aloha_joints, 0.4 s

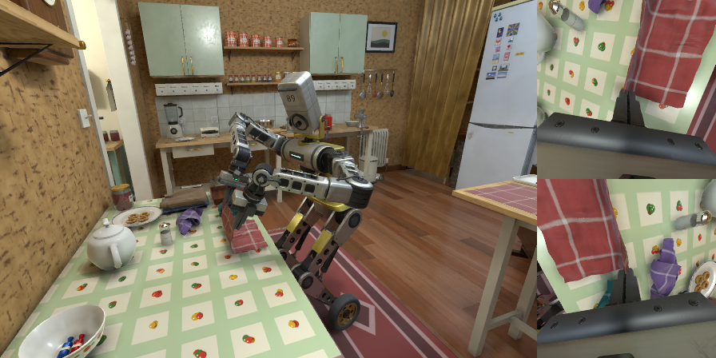R joints 124 2 -119 90 -80 60 3, 491 41 856, 42 2 -91, 90 -16 41, 2. L joints 83 59 -72 96 92 -74 -67, 528 249 856, 35 -34 -88, -90 16 -41, 2. Torso joints 237. Base. Camera 796 984 1268, -45 -84 -31, -87 48 -4
[1.453, 1.038, -1.253, 1.682, 1.605, -1.294, -1.174, 0.02, 2.157, 0.033, -2.078, 1.574, -1.397, 1.055, 0.044, 0.02, 0.237, 0.000, 0.000, 0.000]

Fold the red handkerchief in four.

[1.340, 1.232, -1.244, 1.938, 1.514, -1.073, -1.127, 0.00, 2.237, -0.043, -2.138, 1.781, -1.600, 0.996, 0.381, 0.00, 0.237, 0.000, 0.000, 0.000]
